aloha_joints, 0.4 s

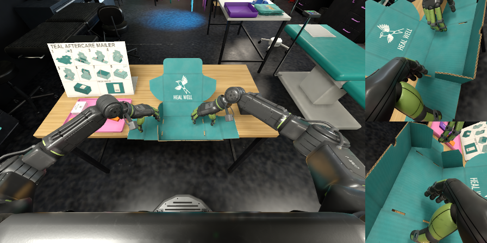R joints 55 34 -69 78 89 -58 -50, 509 -108 846, 0 -1 -100, 17 99 -1, 77, tips 16 1 124, 21 92 125, 4 94 126, -13 93 122, -28 95 107. L joints 36 46 -46 108 58 -62 -1, 466 156 891, 0 -1 -100, -69 72 0, 81, tips 15 1 124, 21 -94 126, 4 -94 125, -13 -95 122, -28 -94 107. Torso joints 472. Base. Head 0 54. Camera 97 1 1430, 58 0 -81, 0 -100 0
[0.626, 0.808, -0.810, 1.893, 1.008, -1.077, -0.018, 0.84, 0.015, 0.001, 0.124, 0.021, -0.094, 0.126, 0.004, -0.094, 0.125, -0.013, -0.095, 0.122, -0.028, -0.094, 0.107, 0.966, 0.602, -1.200, 1.365, 1.559, -1.013, -0.870, 0.80, 0.016, 0.001, 0.124, 0.021, 0.092, 0.125, 0.004, 0.094, 0.126, -0.013, 0.093, 0.122, -0.028, 0.095, 0.107, 0.472, 0.000, 0.000, 0.000, -0.001, 0.948]

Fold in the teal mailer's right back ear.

[0.761, 0.735, -0.846, 1.734, 1.271, -1.144, -0.420, 0.84, 0.015, 0.001, 0.124, 0.021, -0.094, 0.126, 0.004, -0.095, 0.125, -0.013, -0.095, 0.122, -0.028, -0.096, 0.107, 0.923, 0.848, -1.161, 1.499, 1.572, -0.927, -0.735, 0.79, 0.015, 0.001, 0.124, 0.021, 0.093, 0.125, 0.004, 0.093, 0.126, -0.013, 0.093, 0.122, -0.028, 0.094, 0.108, 0.471, 0.000, 0.000, 0.000, 0.000, 0.948]
